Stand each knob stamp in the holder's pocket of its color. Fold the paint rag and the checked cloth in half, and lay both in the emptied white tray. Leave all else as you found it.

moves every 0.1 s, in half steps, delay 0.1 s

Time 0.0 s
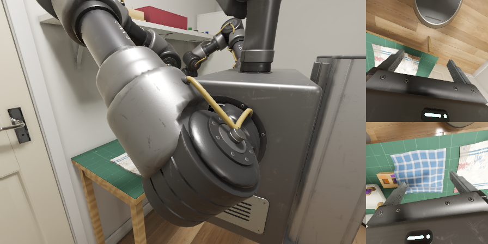C520 R510579494500600500454500411110e562474482 L486576386500600500454500411110e452474344

hold
B500500502
B499500506
B498500512
B498500519
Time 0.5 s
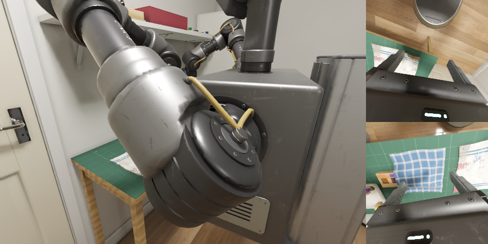C520 R509579494500600500454500411110e562474482 L486576385500600500455500411110e452474343

B497500525
R498500498 L498500498 B496500531
R498500498 B495500537
R498498498 B494500543
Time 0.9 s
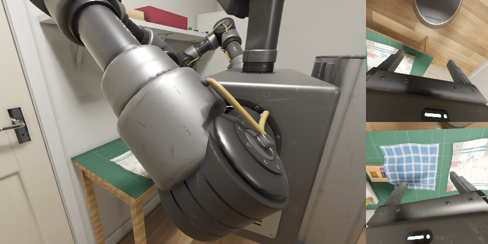C520 R498579489500600500462500408110e553474481 L484576379500600500462500408110e453474336

B493500548
B493500553
B493500558
B492500562
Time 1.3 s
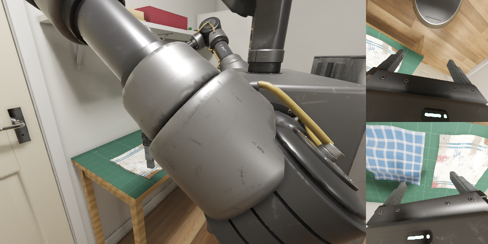C520 R479579479500600500475500403110e536474479 L482576368500600500476500403110e457474321

R498500500 B491499566
L500500498 B490499571
B490499573
B490499578
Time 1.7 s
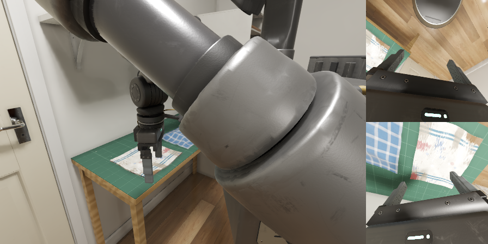C520 R457579460500600500495500400110e512474472 L481576352500600500495500400110e465474302

R500500498 B490499580
B489499582
B489499584
B488499587
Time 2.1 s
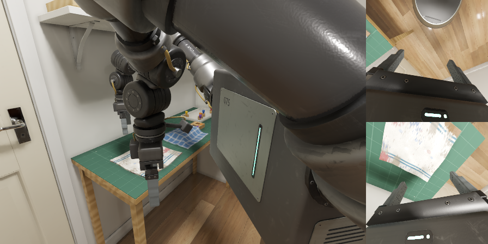C520 R435579433500600500519500402110e487474458 L484576334500600500519500402110e480474282

B488499588
B488499587
B489499588
B489499587
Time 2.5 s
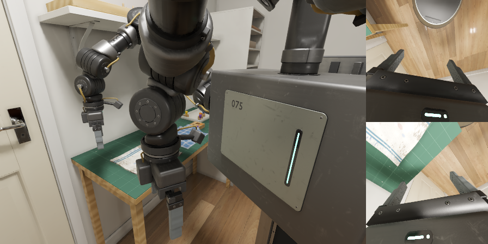C520 R420579398500600500543500410110e463474436 L493576315500600500544500410110e502474264

B489499587
B488499587
B489499584
R502498500 B489499581
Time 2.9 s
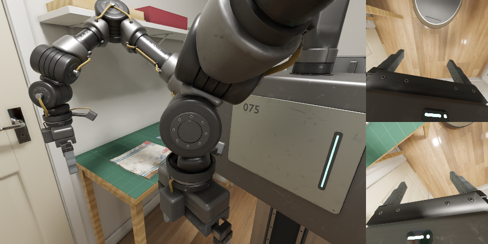C520 R414579361500600500565500424110e446474408 L505576299500600500565500424110e528474252

B489499580
B490499577
B491499574
B491499569
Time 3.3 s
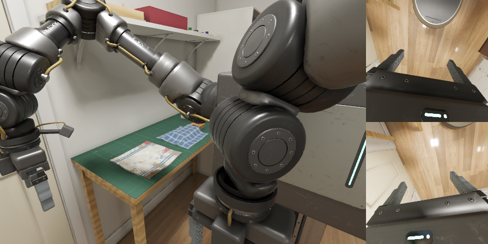C520 R417579327500600500581500441110e437474380 L520576288500600500581500441110e553474248

B491499566
B492499562
B493499556
R500500502 B493499551
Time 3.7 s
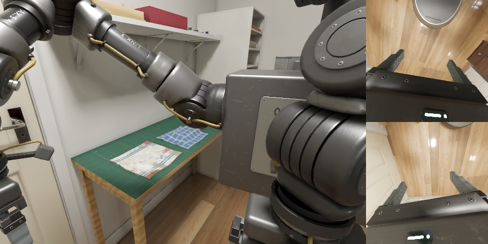C520 R425579300500600500591500458110e435474356 L534576282500600500591500458110e575474249

B494499547
B494499541
B495499536
B496499529
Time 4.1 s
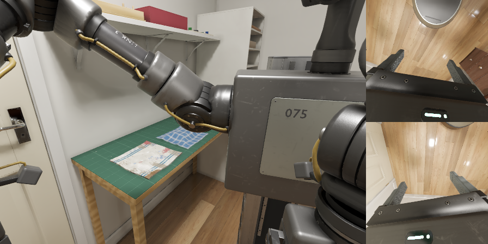C520 R434579283500600500595500470110e436474338 L544576279500600500595500470110e590474252

R500500502 B497499523
R498500502 L498500500 B498499518
L498500502 B499499512
hold
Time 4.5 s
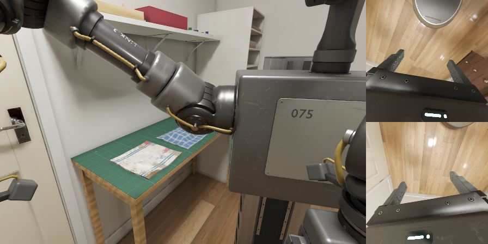C520 R438579276500600500597500476110e438474330 L549576278500600500597500476110e598474255

B498499498
R500500502 B495499490
B491500479
R499498506 L499498504 B486500468
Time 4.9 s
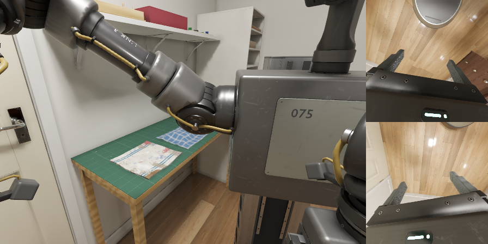C520 R438579278500600500597500475110e438474331 L549576280500600500597500475110e598474256

B482500458
B478501450
B475501441
R500500502 B471501434
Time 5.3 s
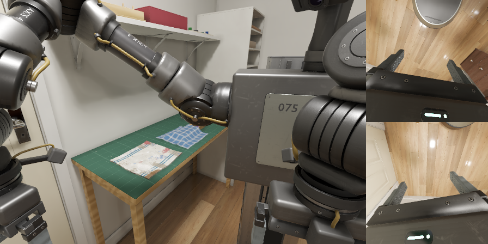C520 R432579303500600500593500464110e438474352 L542576292500600500593500464110e590474261

B468502426
R501498504 B466503419
L499498504 B464503416
B462504414
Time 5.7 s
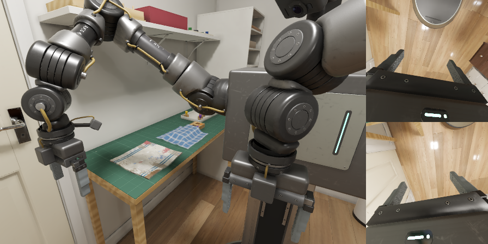C520 R430579347500600500584500446110e445474392 L535576313500600500584500446110e576474273

R502498500 B460504412
B460504412
B460504413
B460504413
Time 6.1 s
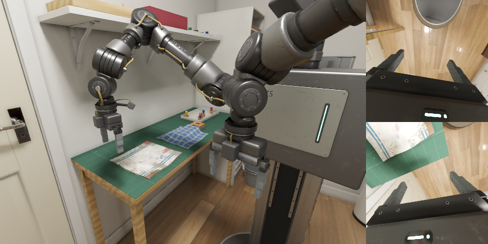C520 R438579399500600500568500427110e464474438 L532576341500600500568500427110e562474291

B462504418
B463504421
B465504427
B467503432
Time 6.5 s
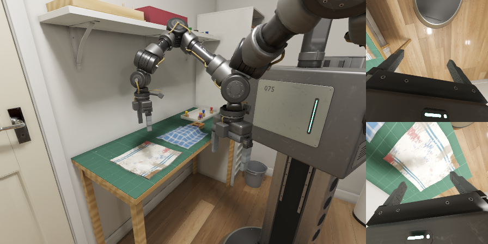C520 R459579447500600500549500413110e494474479 L536576368500600500549500413110e553474313

B470503440
L501500496 B474503447
R499500496 B477502453
R499500496 B481502462
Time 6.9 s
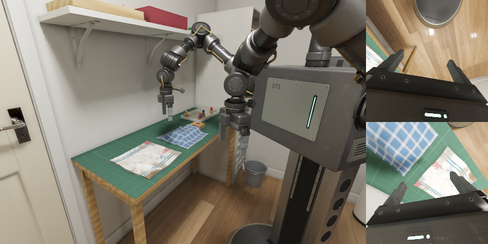C520 R483579479500600500532500405110e525474505 L544576386500600500532500405110e550474330

B485502470
R499500496 B490502478
B494501487
R495500495 L499502496 B498501493
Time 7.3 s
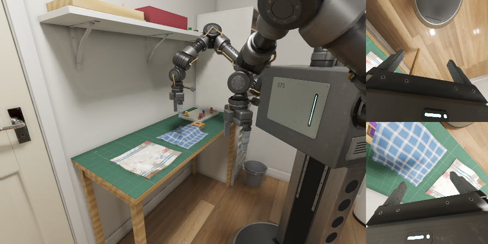C520 R495578491499600500524500403110e541474516 L549576394500600500524500403110e550474339

B500501491
R498500498 B500501481
R502500502 B500501469
L501498504 B500501459
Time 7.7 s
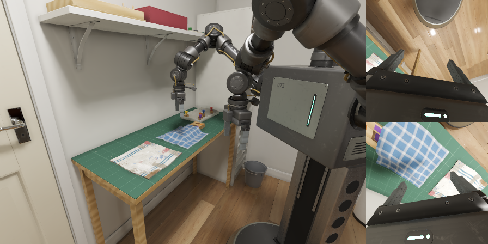C520 R498579495500600500521500402110e545474518 L548576396500600500521500402110e549474341

R503500504 L501498504 B500501451
B500501442
R502500500 B500501435
B500501429
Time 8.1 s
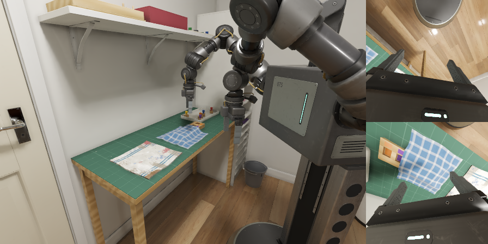C520 R514579514500600500506500400110e562474528 L549576409500600500506500400110e542474353

L502500502 B501501425
B501502421
L500500500 B501502418
B500502418
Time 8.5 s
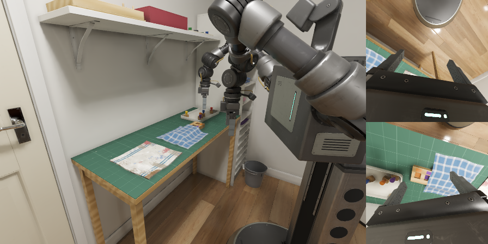C520 R542579537500600500483500401110e591474540 L552576427500600500483500401110e533474373

R502498500 B501502420
B501502421
B501502425
B501502430
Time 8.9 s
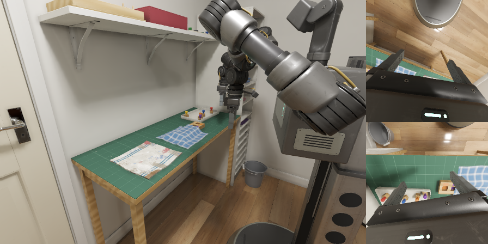C520 R576579553500600500461500408110e625474545 L560576444500600500461500408110e529474396

B501502437
B501502445
R498500498 B501502454
L498500498 B502502464
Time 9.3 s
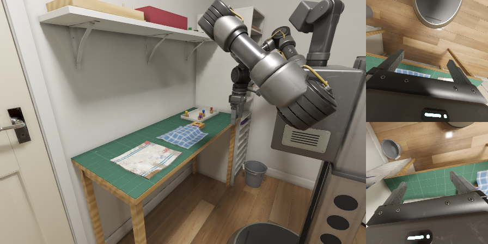C520 R604579560500600500445500417110e652474542 L569576455500600500445500416110e530474415

R496500498 B502502474
B501502484
R496498499 L498500498
R498498500
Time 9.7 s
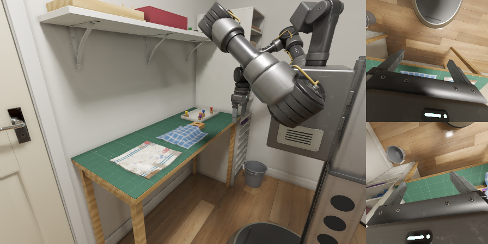C520 R614579561500600500439500420110e663474540 L572576459500600500439500420110e531474423

hold
L498500500
hold
hold
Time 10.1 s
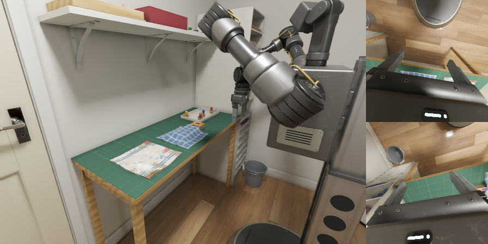C520 R613579561500600500440500420110e663474540 L572576459500600500440500420110e531474423

hold
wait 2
B500500500
R504500502
R509498505500500502500
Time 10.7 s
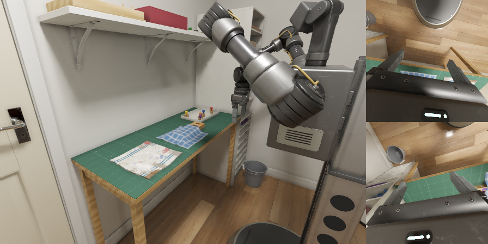C520 R614579561500600500440500420110e663474540 L572576459500600500440500420110e531474423

R515498510
R523496513501502504500
R528498516501502506500
R536500519501502506500
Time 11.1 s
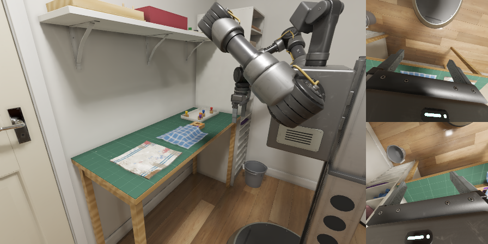C520 R617578564497600501439499421110e667475540 L572576459500600500440500420110e531474423

R542502522501500508500
R546506520499500508500
R546512516499500510500e570538501
R547518514498498512500e576548502
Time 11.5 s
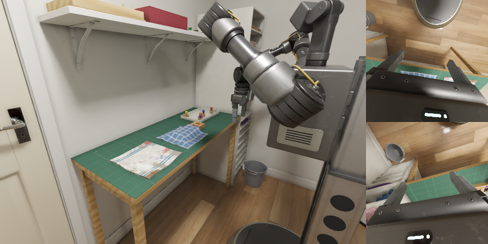C520 R626579568492600500439495421110e679479540 L572576459500600500440500420110e531474423

R545526510496496514500e581558500
R538534505496494516500e570564501
R525540497494492517500e566572501
R507542493493490521500e558582504
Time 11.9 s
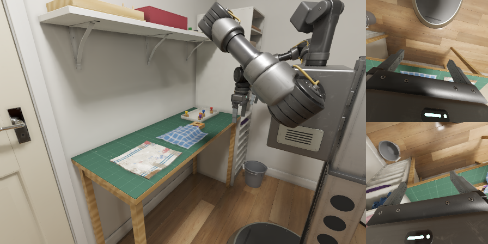C520 R634585569481598497443486419110e695490540 L572576459500600500440500420110e531474423

R485542492495490526500e550588504
R463542491496490530500e539594507
R441534490498488532500e527596510
R420524492497488536500e510600513
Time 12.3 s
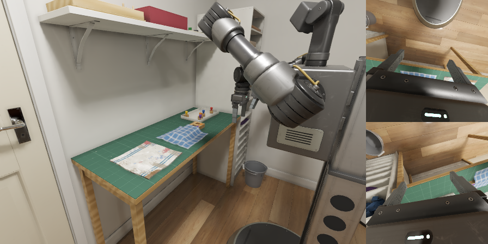C520 R630594568463592491453473416110e705508541 L572576459500600500440500420110e531474423

R404516494497492538500e500600516
R394508494497494538500e486592518
R388502493498494534500e471586520
R386500491496494530500e456576525
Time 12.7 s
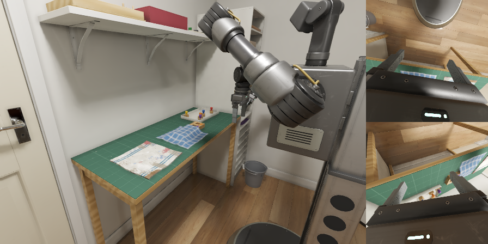C520 R610597566441579487467461414110e705529544 L572576459500600500440500420110e531474423

R381496487497494526500e444568525
R377492484499494524500e434554528
R374486478499492520500e424544528
R371478471500490518500e411532531
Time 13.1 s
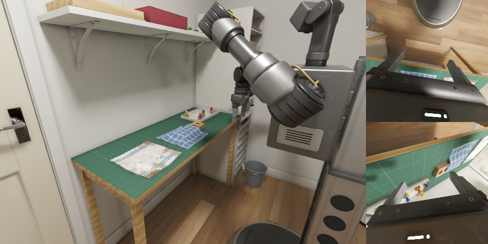C520 R585596564428567482479454414110e694544550 L572576459500600500440500420110e531474423

R370474461502486514500e403520530
R373474449507480511500e396510527
R378478434511472506500e382496525
R386488415514462500500e372482520
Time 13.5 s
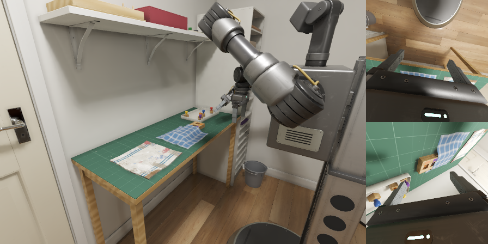C520 R558591555425561474494455411110e674549556 L572576459500600500440500420110e531474423

R402500401519454494500e363468514
R419510393526446489500e360458504
R439514397530444484500e362448492
R459516410533446482500e373440484
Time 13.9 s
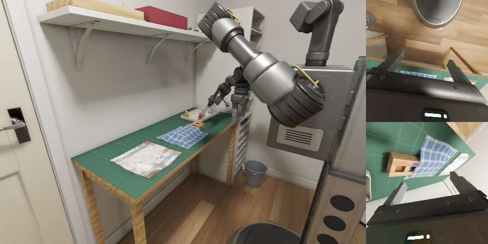C520 R539592534440570460525469408110e646543559 L572576459500600500440500420110e531474423

R476514424533448480500e380432476
R487512442535450480500e393428470
R493504459535454480500e398424459
R499500476535458480500e409428454
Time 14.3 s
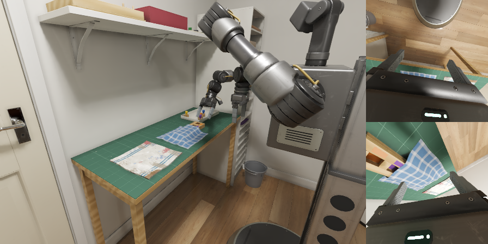C520 R534595520466586462554485418110e621529554 L572576459500600500440500420110e531474423

R501492490533464482500e425426454
R504490501533470482500e435434453
R505482507532472484500e444438452
R505480511528476486500e452444453
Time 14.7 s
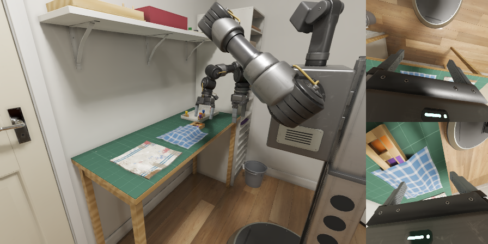C520 R534593518486596477572494431110e605515545 L572576459500600500440500420110e531474423

R504480513526482487500e461450457
R504480515522486489500e469458462
R504480515519488490500e476464467
R502482512515490494500e481472473
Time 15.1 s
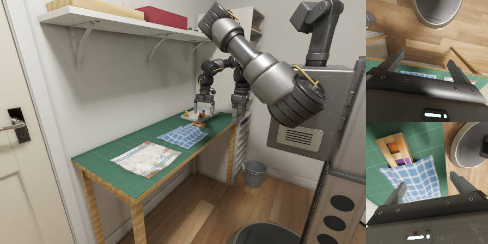C520 R535589521497600493580499440110e597504536 L572576458500600500440500420110e531474423

R501488508511494495500
R501492504506496497500
R502496502
hold
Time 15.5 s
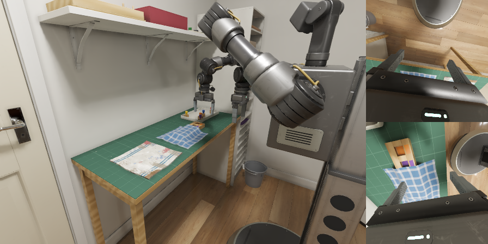C520 R535587523500600500583500444110e594500532 L572576458500600500440500420110e531474423

hold
hold
R500502500500500500460 L490504503500480500460
R500504500500500500460 L477508505500456500460
R500506500500500500460 L464512510500430500460
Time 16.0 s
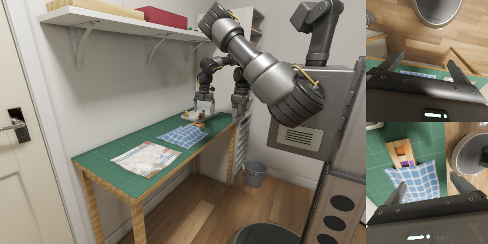C520 R535587523500600500583500444110e594500532 L572576459500600500443500418110e530475423

R498508500500500500460 L458514513500412500460
R500510500500500500460 L452516514500404500460
R500510500500500500462 L450516514500400500462e469524494
R500508500 L450516514500396500500e471524494
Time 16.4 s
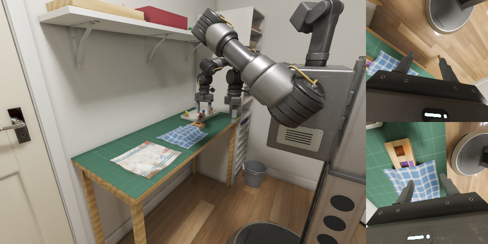C520 R535588523500600500583500444058e594501532 L563579461500600500498500400059e524479422

R500508500 L450518514500396500500e471526494
R500508498 L450518514502398502500
R500510498 L450516514502396502500
R500510500 L452516514500396500500
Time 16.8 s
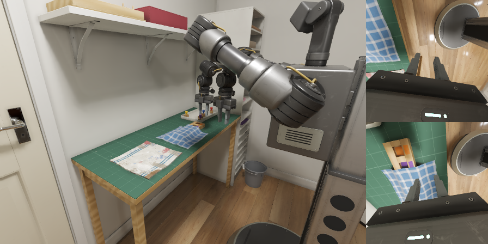C520 R535590523500600500583500444035e593502532 L552583464500600500567500425035e517485421

R500510500 L450518514500398500500
R500508500 L448518513500396500500
R500508500 L450518516500396500500
R500508500 L450516514500398502500e480526495
